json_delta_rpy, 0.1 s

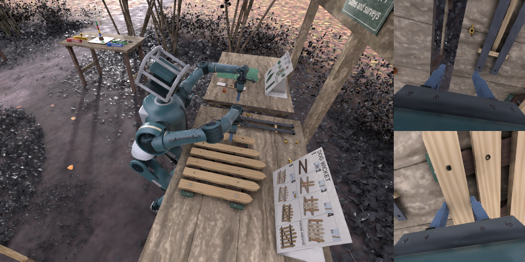R 429 89 65, 0 0 -100, -1 -100 0, 49. L 433 451 141, 0 0 -100, -1 -100 0, 64. Base. Camera 407 -818 922, -16 71 -68, 97 24 2

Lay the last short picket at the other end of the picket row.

{"right": {"position": {"x": -0.3, "y": -0.1, "z": -2.0}, "grip": 0.36}}
